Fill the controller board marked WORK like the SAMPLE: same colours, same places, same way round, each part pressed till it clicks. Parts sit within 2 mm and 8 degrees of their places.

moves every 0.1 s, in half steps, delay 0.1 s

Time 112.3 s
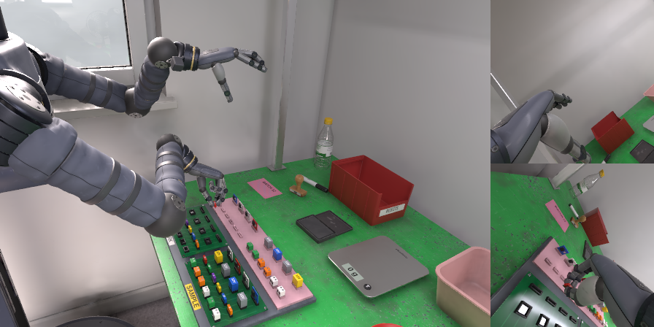C528 R476651477521591465591495542001t515539624i524554626m507554625r490541557l479540552e458611403 L500559480566574513427567485096t515512623i521394624m504394625r487393622l472396602e413589522

R406502502505500502500r500501499l500501499e462522513
R424506499513502505500
R445512499519502509500
R472518496519500509500
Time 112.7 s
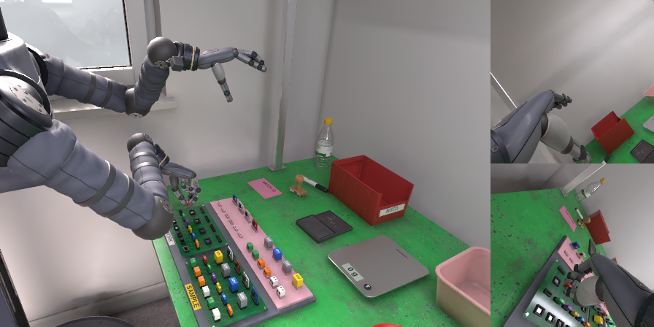C528 R457652478519593470591495542001t515539624i524554626m507554625r490542556l478542551e450615405 L500559480566574513427567485096t515512623i521394624m504394625r487393622l472396602e413589522

R494518496516500508500
R502512499511500506500
hold
R500502500
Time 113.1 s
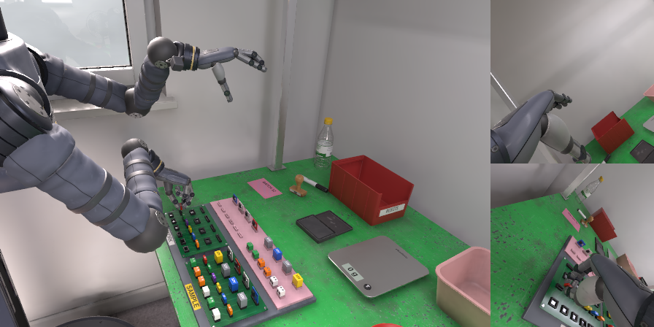C528 R453655477513597481591495541001t515539624i524554626m507554625r490542556l478542551e449619400 L500559480566574513427567485096t515512623i521394624m504394625r487393622l472396602e414589522

hold
hold
hold
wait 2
R498506501501502497500t502521491i498489495m499489495r500501500
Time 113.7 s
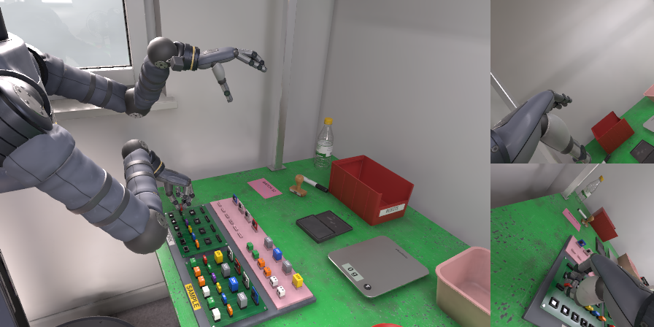C528 R453655477513597481591496541001t515539624i524554626m507554625r490542556l478542551e449619399 L500559480566574513427567485096t515512623i521394624m504394625r487393622l472396602e414589522

R498510501500504496500t503525489i497487494m499488494
R498512501498504496500m499487494
R498510501497504497500t503525489m498487493
R497510503487504495500
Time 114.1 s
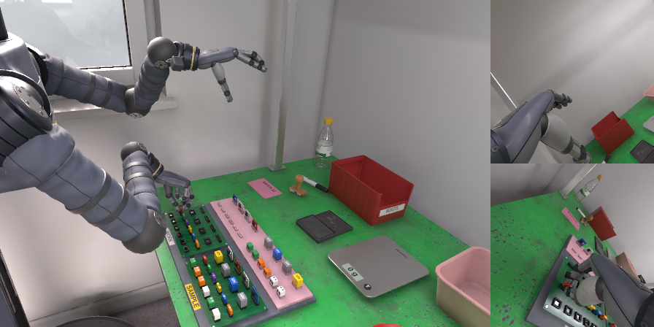C528 R453657478515597481592493539000t515539624i524553625m508554626r490543556l478542551e448619400 L500559480566574513427567485096t515512623i521394624m504394625r487393622l472396602e414589522

R494512507475504491500e496480549
R494514507472504490500e501472556
R496514506479504491500e497480545
R498512501487504495500
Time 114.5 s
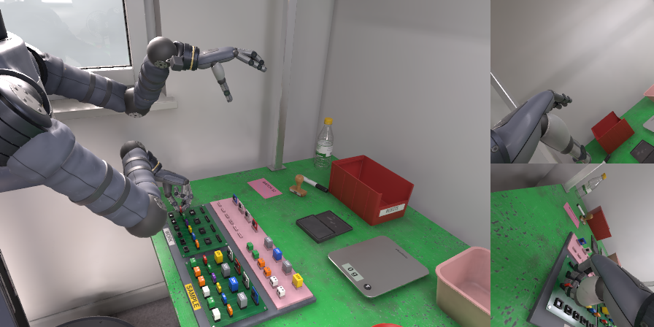C528 R452658479521592466593493537000t514539624i524553625m505554625r490543556l478542551e447616409 L500558480566574513427567485096t515512623i521394624m504394625r487393622l472396602e413588522

hold
hold
hold
R498512496500498500500t507537479i495481491m499482489l500500501
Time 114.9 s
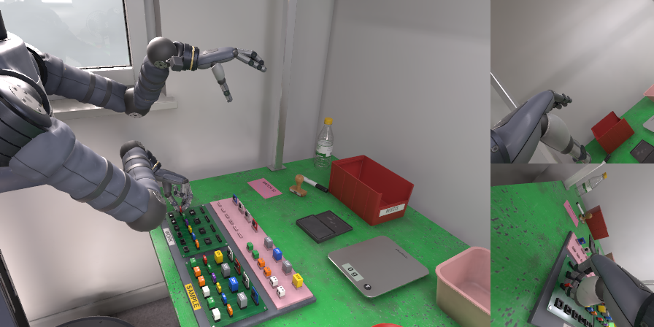C528 R452658479522590462593492536000t514539624i524553625m505554625r490543556l478542551e446614412 L500559480566574513427567485096t515512623i521394624m504394625r487393622l472396602e413589522

R498514496500498496500t510547467i494475486m499476484
R498516494501500497500t510548466i493474486m498475484
R498518494i492475486
R498520496i493474485m498474483l500500499
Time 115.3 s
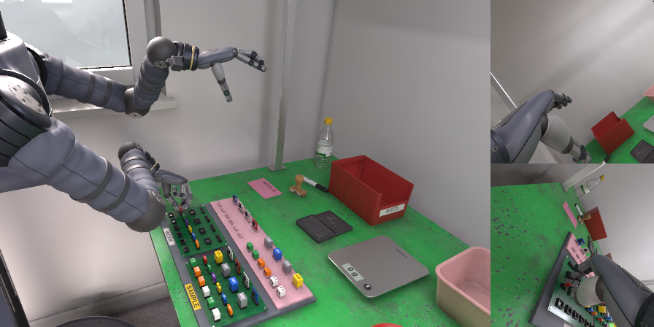C528 R452658479524590464593489536000t514541623i524553625m506554625r490543556l478542552e446615412 L500558479566574513427567485096t515512623i521394624m504394625r487393622l472396602e413588522

R498522494
R498522494
hold
hold
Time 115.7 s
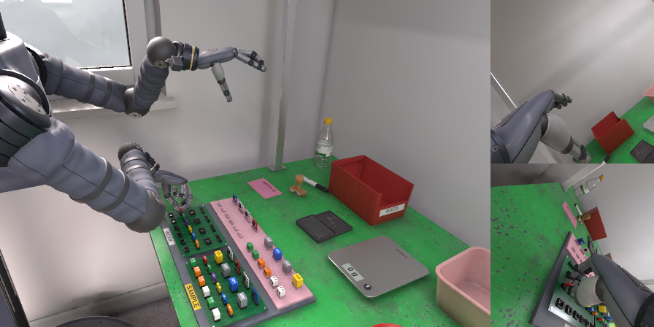C528 R452659479525590464593489536000t513541623i524553625m506554625r490543556l478542551e446615412 L500558479566574513427567485096t515512623i521394624m504394625r487393622l472396602e413588522

R498526494500500500500
R497530493499500498500
R497530493
R497532493
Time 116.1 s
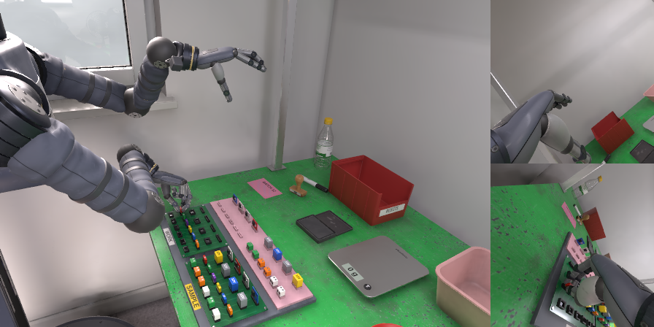C528 R452659479527590464592487536000t513541623i524553625m506555625r490543556l478542551e445615412 L500558479566574513427567485096t515512623i521394624m504394625r487393622l472396602e413589522

hold
R497526493
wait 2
R498514496t505526487i496486494m499486492
R500502500t501500500i500499500m500499500
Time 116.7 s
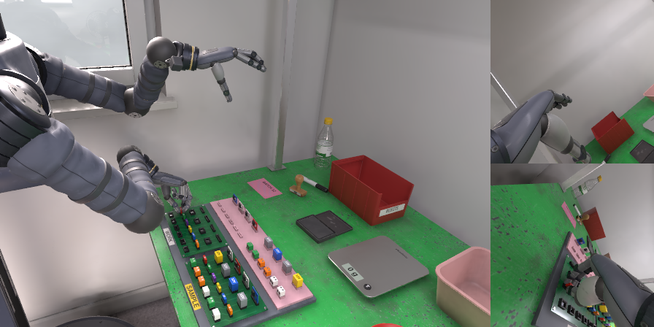C528 R452660479527590465592486536000t513541623i524553625m506555626r490543556l478542551e445615412 L500558479566574513427567485096t515512623i521394624m504394625r487393622l472396602e413589522

R500498500t500499500i501501500m500501500
R500494500t500498500i501502500m500502500
R500478500t500498499i500503499m500503499
R500460500t501493500i500507499m500507499r500499502l500499501e476518488
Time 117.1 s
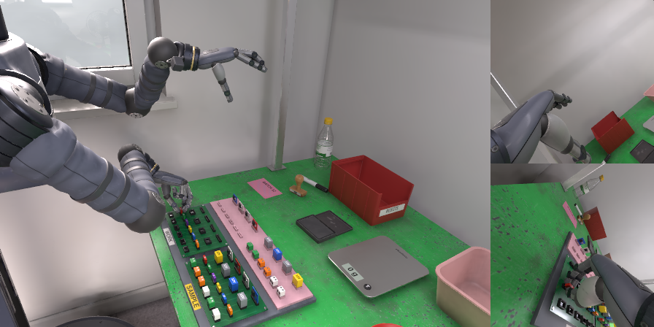C528 R452659479525590463593488536004t513538624i524556626m506557626r490543556l478542551e445615412 L500559480566574513427567485096t515512623i521394624m504394625r487393622l472396602e413589522

R511446489t502493501i500507500m500506500r500500504l501497503e445542471
R525444470498500501500t502495501m500503500r500499504l500499504e445544460
R550458447496498502500l501499503e487528447
R568478429494498500500r500497504l501500505
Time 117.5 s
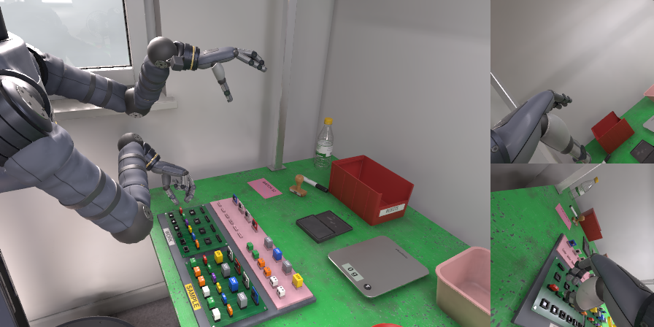C528 R454649477525590463593489536017t514531624i524563625m506563626r490542560l478540553e438621408 L500558480566574513427567485096t515512623i521394624m504394625r487393622l472396602e413588522

R579492420494498500500r500498504
R580498417494498500500r500498503l500500504
R579500418r500500502
R577500419494498500500r500500502e542490418
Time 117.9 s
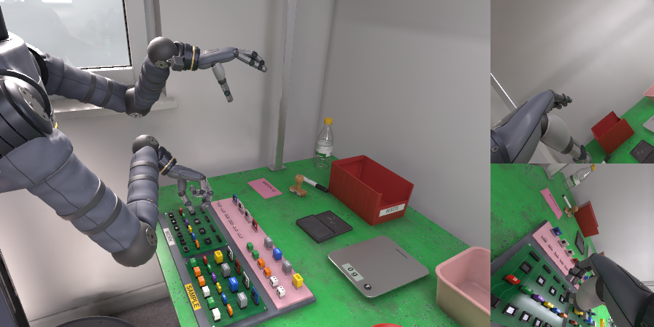C528 R470646460525588460592492538017t515531624i524563625m506563625r490540564l479539558e445623392 L500559480566574513427567485096t515512623i521394624m504394625r487393622l472396602e413588522

R577500419494498502500e541484420
R578500420494500502500e534482421
R578502420494498502500e528480421
R578500420494498500500e526476422
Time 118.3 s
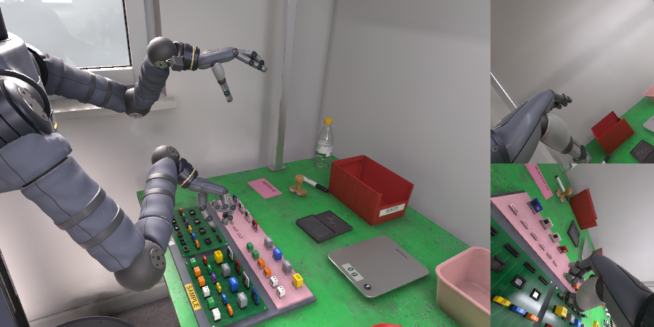C528 R487646443524587457592494539017t515531624i524563625m506563625r490540566l478539560e453620375 L500559480566574513427567485096t515512623i521394624m504394625r487393622l472396602e413589522

R578500420494498500500e523472424
R578500420e520468427
R577502419496498502500
R576504421494498502500
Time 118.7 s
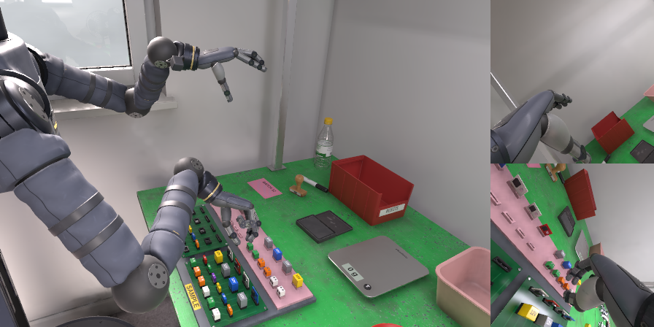C528 R504646425524586454591497541017t515531624i524563625m506563625r490540566l478539560e458614358 L500558480566574513427567485096t515512623i521394624m504394625r487393622l472396602e413588522

R570516428494500502500
R559532439496500502500
R538548461
R517554482
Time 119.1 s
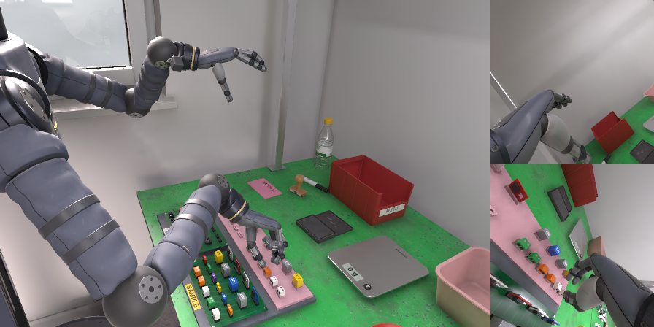C528 R518649410522584451591500541017t515531624i524563625m506563625r490540566l478539560e459609347 L500559480566574513427567485096t515512623i521394624m504394625r487393622l472396602e413589522

R503544497499498498500
R499526503
R498514501
R500506500
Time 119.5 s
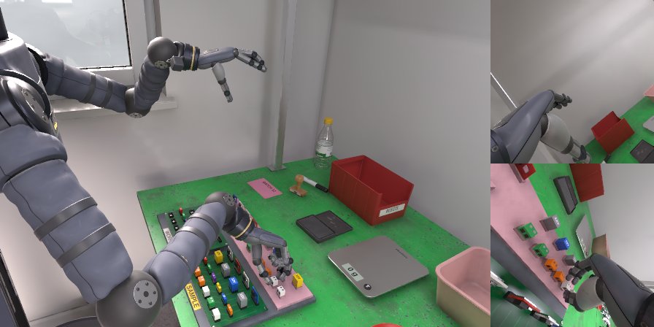C528 R521658408523584451591500542017t515531624i524563625m506563625r490540566l478539560e457610346 L500559480566574513427567485096t515512623i521394624m504394625r487393622l472396602e413589522

R500502500
hold
hold
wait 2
R499500498t500504500i500495500m500495500
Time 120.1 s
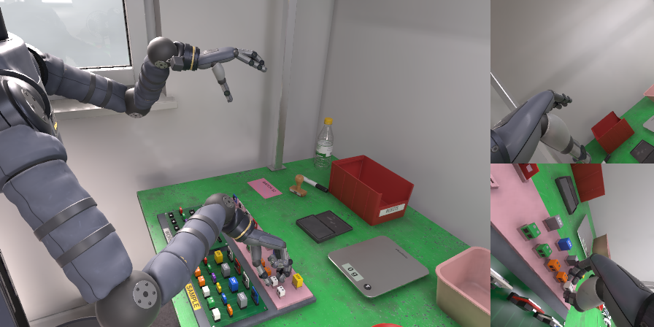C528 R521659408523584451591500542017t515531624i524563625m506563625r490540566l478539560e457610346 L500559480566574513427567485096t515512623i521394624m504394625r487393622l472396602e413589522

hold
R497500499t500504500i500495500m500495500
Rt500499500i500496500
R500494500t501505499i499497499m500497499
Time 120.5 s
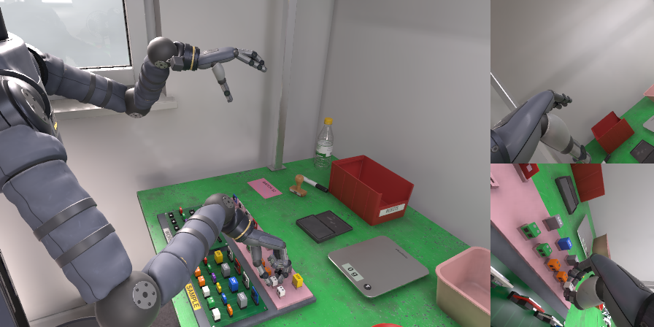C528 R520659407523584451591499542011t515533625i524559626m506559626r490540566l478539560e457610346 L500559480566574513427567485096t515512623i521394624m504394625r487393622l472396602e413589522

R500484500t501510497i499495498m500495497r500500498l501500498e510490498
R497468499t502515495i498493497m500494496r500500497
R494458502t501514495r500500497l501500497
R477460512t501514495i499493497m500493497r500500497
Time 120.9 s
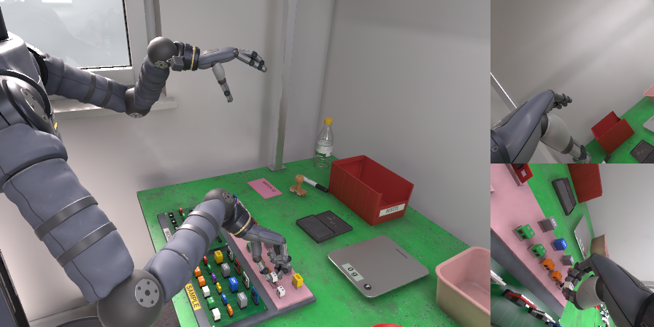C528 R520655407523584451591500542009t515535624i524558625m506558625r490540564l479539558e458609345 L500559480566574513427567485096t515512623i521394624m504394625r487393622l472396602e413588522

R455470523r500500497l500500498
R430484535r500500497l500500498
R415492541
R409498546r500500497l500501498
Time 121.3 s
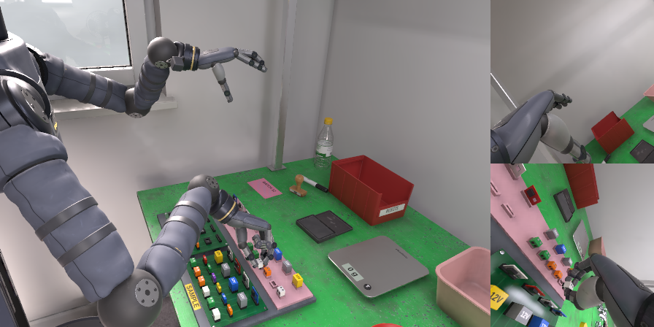C528 R509649413523584451591499542008t515535624i524558625m507558625r491540560l479540555e458610347 L500559480566574513427567485096t515512623i521394624m504394625r487393622l472396602e413589522

R407500547
R407500547r500501498l500501498e480530545
R408502544e480528547
R408502544e476530551
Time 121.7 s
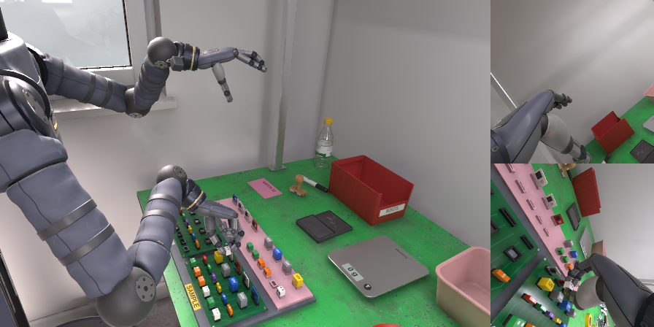C528 R489649423524584451591499542008t515535624i524558625m507558625r491540558l479541553e453617355 L500559480566574513427567485096t515512623i521394624m504394625r487393622l472396602e413589522

R408500544r499501499l500501498e470530553
R415502541501500502500e460530551
R425508538506500504500e441534540
R442518528514500507500r500502499e430532514
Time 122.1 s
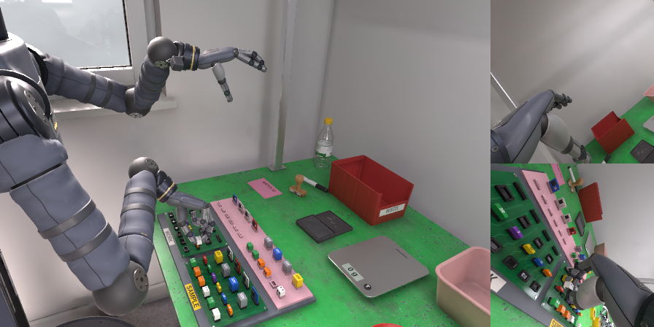C528 R470649432523585452591499542008t515535624i524558625m507558625r490541557l478542551e446623365 L500559480566574513427567485096t515512623i521394624m504394625r487393622l472396602e414588522

R463526515520502511500e435524490
R484524504522500511500e458512472
R497518499521500509500e480502467
R501512497513500505500
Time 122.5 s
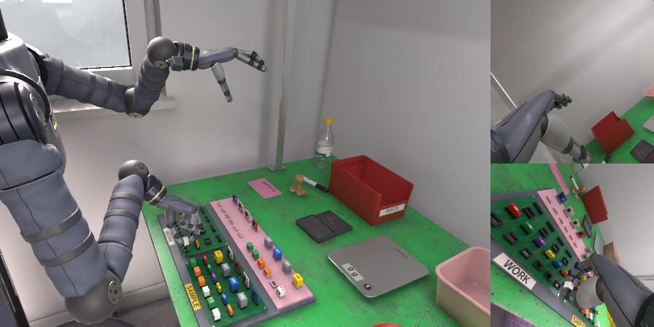C528 R463654436517592464591500542008t515535624i524558625m507558625r490543556l478542551e434628365 L500559480566574513427567485096t515512623i521394624m504394625r487393622l472396602e413589522

hold
R500502500
hold
hold
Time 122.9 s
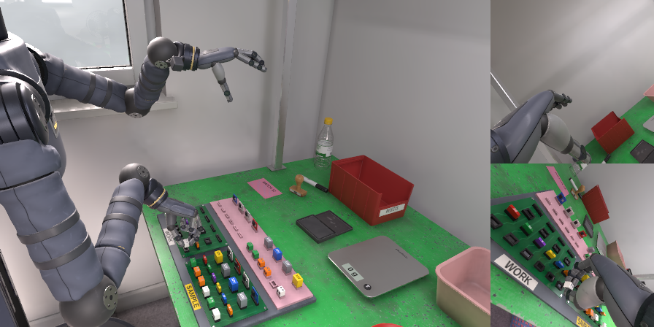C528 R463656436515593468591500542008t515535624i524558625m507558625r490543556l478542551e433628362 L500559480566574513427567485096t515512623i521394624m504394625r487393622l472396602e413588522

hold
R500500500
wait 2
R500504500503504501500t503520493i498490497m499490496
R499510498503506501500t504524491i497488496m499488495
R499512498503506501500t504524490m499488494
R498510501497504499500t503524490i498487495
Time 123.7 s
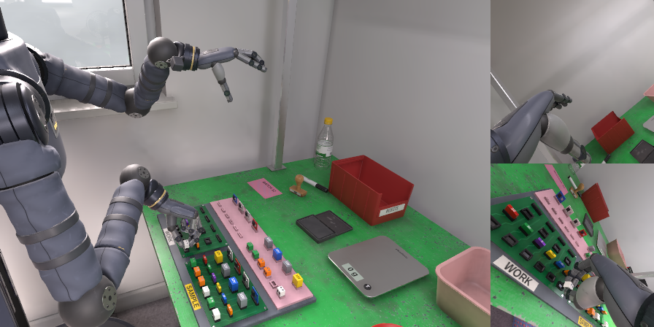C528 R463657435514594468592500540008t515536624i524558625m507558625r490543556l478542551e432628362 L500559480566574513427567485096t515512623i521394624m504394625r487393622l472396602e413589522

R498508505484504493500i498487495
R495512509473506487500e490510550
R493514509471506488500e476512551
R494514507475504493500e479508539
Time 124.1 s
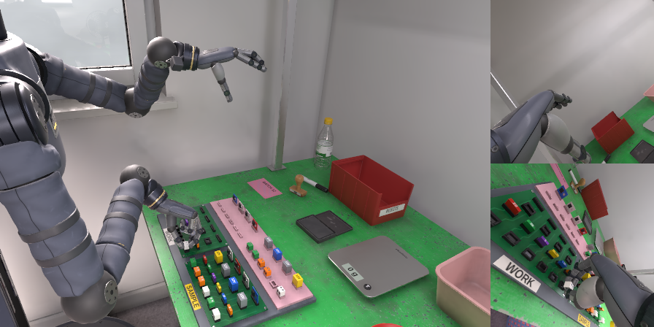C528 R463658436517590459593499536007t514536624i524558625m507558625r490543556l478542551e431630368 L500558479566574513427567485096t515512623i521394624m504394625r487393622l472396602e413588522

R496514502486502497500
hold
R497510497498500501500
hold
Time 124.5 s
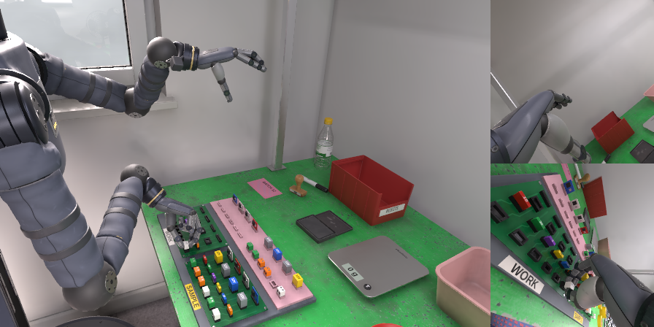C528 R463658437520584450594499534007t513536624i524558625m507559625r490543556l478542551e428630373 L500559480566574513427567485096t515512623i521394624m504394625r487393622l472396602e413588522

Rt507528487i497485494m498484492
R497510497500500500500t509541476i496478489m498477487l500500501
R496512495t510543474i496477489m498476487
R496516495500500500500i496476488m499476486
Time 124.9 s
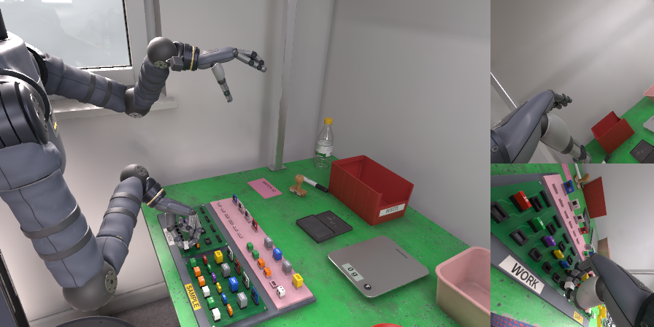C528 R463658437520584449594498534007t513537623i523558625m506559625r490543556l478542551e428630373 L500559480566574513427567485096t515512623i521394624m504394625r487393622l472396602e413588522

R495522493
R495528493
R493530494t509542474m499476487l501500499
R493528494
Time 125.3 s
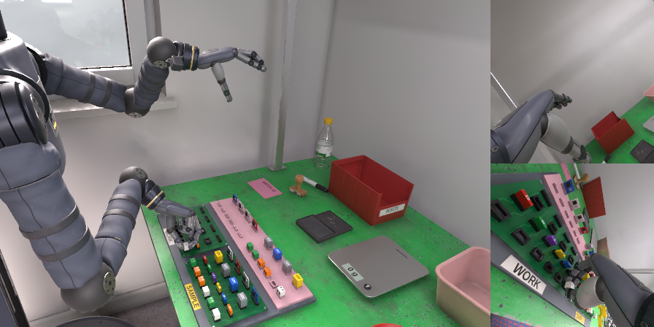C528 R463660437521584450594496534006t513537623i524557625m505559625r490543556l478542551e428631373 L500558480566574513427567485096t515512623i521394624m504394625r487393622l472396602e413588522

hold
hold
hold
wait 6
R497514497t508539477i495479490m499478488
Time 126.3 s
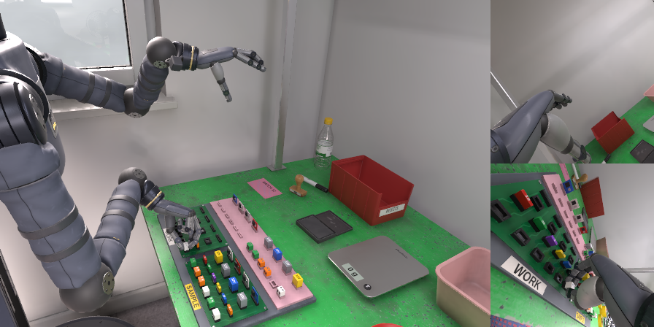C528 R462660437522584450594495534006t512537623i524557625m506559625r490543556l478542551e428631373 L500558479566574513427567485096t515512623i521394624m504394625r487393622l472396602e413588522

R500502500t503519493i498490497m500490496
R500498500t499500500i499500500m499500500
R500496500t499499500i499502500m500502500
R500482500t499498499i500503499m500503499
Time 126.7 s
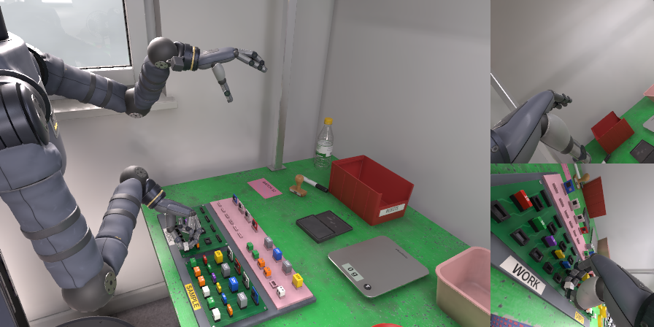C528 R463659437520584450594498534010t513535624i524558626m506560626r490543556l478542551e428631373 L500559480566574513427567485096t515512623i521394624m504394625r487393622l472396602e413589522

R502464499t499498499i500503499m500503499
R512450502
R529444501500498500500t501497500m500500501r500499502l500499501
R557456502500496500500t502498501i499501501m500500501r500499504l500499503
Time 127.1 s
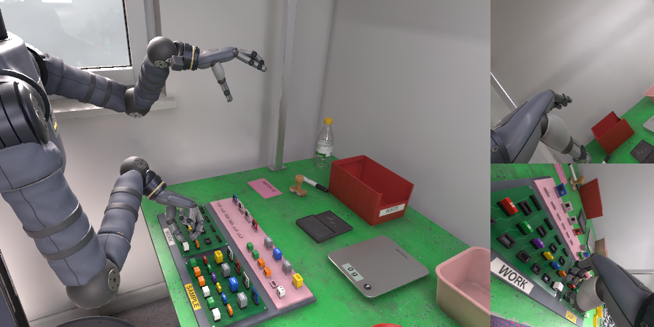C528 R464651437520584450594498534015t512533623i525562624m506563625r490543556l478542551e430630374 L500558480566574513427567485096t515512623i521394624m504394625r487393622l472396602e413588522

R583472502498496501500l500498506
R600488502499494503500t502500501r500499506
R606496504501494502500l500500502
R604502505500494500500r500499505l501500502
